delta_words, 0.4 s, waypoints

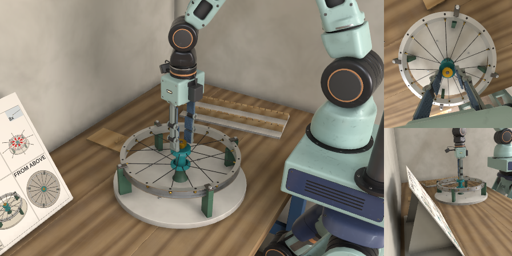R -7 611 964, 0 100 0, 65 0 76, 42. Base. Camera 752, 2 51 86, 100 -3 0

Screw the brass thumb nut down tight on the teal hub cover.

R right 0 tipaway 0 close 42 B500500500
